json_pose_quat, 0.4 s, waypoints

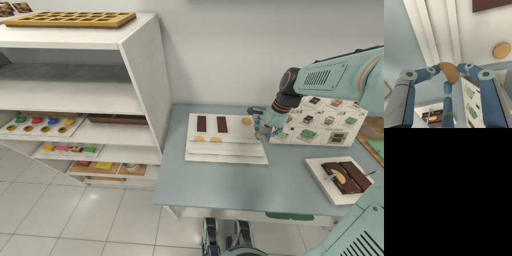R 429 -67 948, 1 1 -100, 77 -63 -1, 37, tips 0 -25 146, 26 14 147, -22 12 146. Base. Camera 59 216 1400, 64 5 -76, 8 -100 0
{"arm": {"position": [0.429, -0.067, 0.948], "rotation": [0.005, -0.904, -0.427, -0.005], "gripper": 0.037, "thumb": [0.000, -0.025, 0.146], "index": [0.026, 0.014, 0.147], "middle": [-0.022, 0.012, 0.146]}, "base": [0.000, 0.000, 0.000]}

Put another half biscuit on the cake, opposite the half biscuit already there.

{"arm": {"position": [0.387, -0.213, 0.947], "rotation": [0.003, -0.775, -0.632, -0.003], "gripper": 0.023, "thumb": [0.000, -0.023, 0.146], "index": [0.018, 0.011, 0.145], "middle": [-0.018, 0.013, 0.145]}}
